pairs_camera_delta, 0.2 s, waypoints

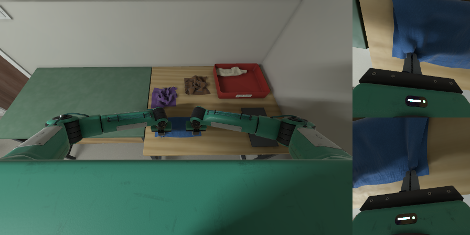R 110 96 862, 0 50 87, 100 0 0, 2. L -84 100 860, -1 50 87, 100 0 1, 2. Base. Head 0 60. Camera 815, 0 -50 -87

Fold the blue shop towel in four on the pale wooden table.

R: position x=+5 y=+1 z=+2 grip=-1 | L: position x=-6 y=+1 z=+1 rotation rx=+0.1 ry=+0.0 rz=-0.2 grip=-1 | base forward=+0 left=+0 turn_left=+0.0 | head pan=+0.1 tilt=+0.0
